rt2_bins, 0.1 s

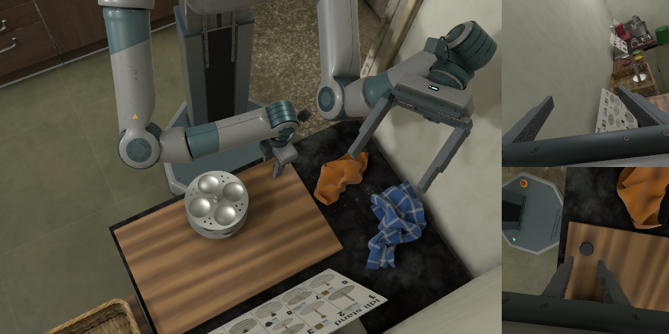R 424 14 82, 0 0 -100, 98 18 0, 46. L 707 79 600, 56 -77 -29, -81 -44 -40, 128. Camera 973 -290 1355, -40 17 -90, 31 95 4

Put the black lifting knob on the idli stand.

0 127 133 120 128 128 128 163 128 128 128 128 128 128 0
